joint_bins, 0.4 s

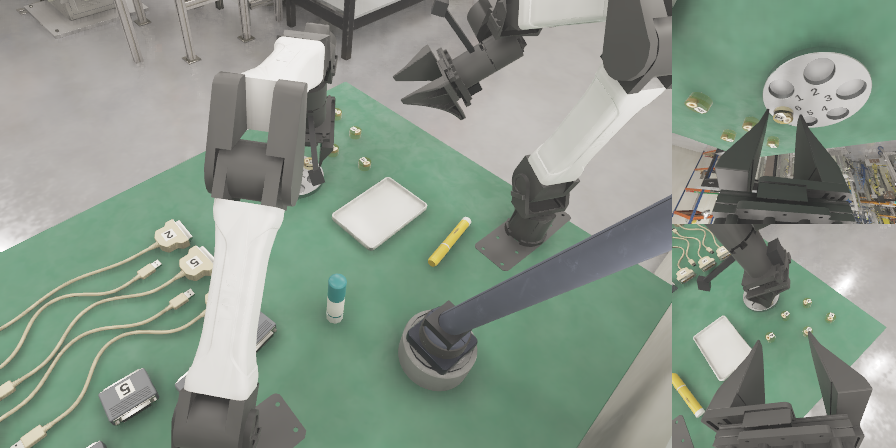R joints -24 -12 131 47 39 100, 353 -255 152, 45 65 -61, 86 -50 10, 60. L joints 48 51 54 54 93 8, 410 -89 24, 28 -23 -93, 64 77 0, 38. Camera -109 301 606, 48 -43 -76, -63 -78 5

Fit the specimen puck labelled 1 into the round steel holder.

128 128 128 128 128 128 204 128 128 121 137 128 128 152
